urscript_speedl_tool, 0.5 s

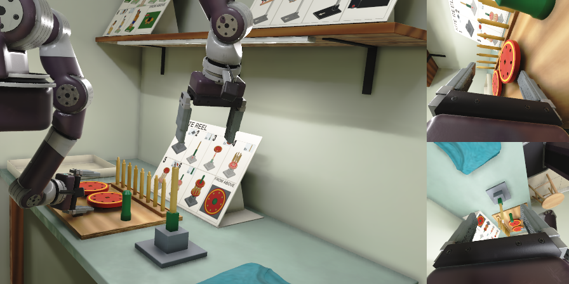R -6 122 801, -14 94 31, -92 -1 -39, 94. L -337 373 1177, 48 21 86, -10 98 -18, 94. Base. Camera 1225, 1 17 99, 100 -7 0

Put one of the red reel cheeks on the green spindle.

speedl(in_tool([0.000, 0.000, 0.000, 0.00, 0.00, 0.00]), a=5) # right
rq_move(0) # right
speedl(in_tool([0.001, -0.003, 0.046, 0.00, 0.00, 0.00]), a=5) # left
rq_move(0) # left
set_base([0.000, 0.000, 0.000])
